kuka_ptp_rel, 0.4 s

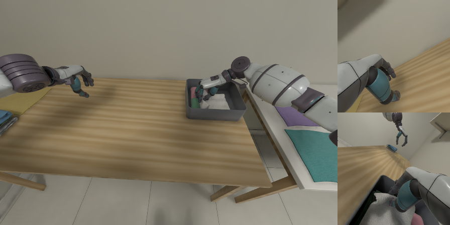R joints 89 48 -67 82 116 -64 -68, 770 -193 883, 2 21 -98, 5 98 21, 4, tips 21 40 153, 34 63 155, 5 64 157. L joints 119 81 -99 124 42 -52 63, 698 388 1014, 26 1 -97, -97 -4 -26, 44, tips 21 -26 153, 30 -90 154, 6 -91 154. Torso joints 443. Base. Head 0 49. Camera 212 0 1395, 66 0 -75, 0 -100 0

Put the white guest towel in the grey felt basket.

R: PTP_REL {A1 -2.27, A2 -1.16, A3 0.88, A4 -0.99, A5 0.70, A6 1.50, A7 -2.01}
R: GRIP(0.0)
L: PTP_REL {A1 0.01, A2 0.01, A3 0.01, A4 0.05, A5 -0.02, A6 -0.04, A7 0.02}
L: GRIP(44.6)
